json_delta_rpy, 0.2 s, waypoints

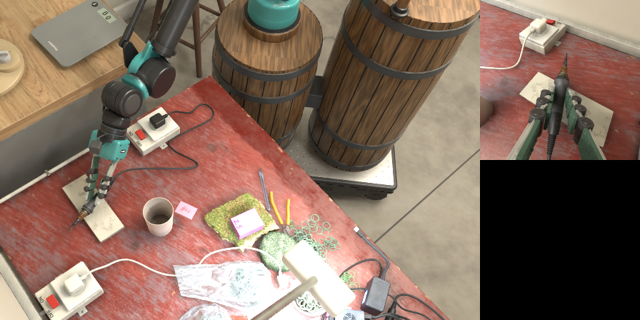R 622 711 65, 21 70 -68, 91 -40 -14, 19. Camera 301 1232 1222, -2 -50 -87, -99 -9 8

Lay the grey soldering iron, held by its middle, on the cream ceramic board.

{"arm": {"position": {"x": -0.5, "y": -0.8, "z": -18.7}, "rotation": {"roll": -0.2, "pitch": 0.1, "yaw": 0.0}, "grip": 0.00}}
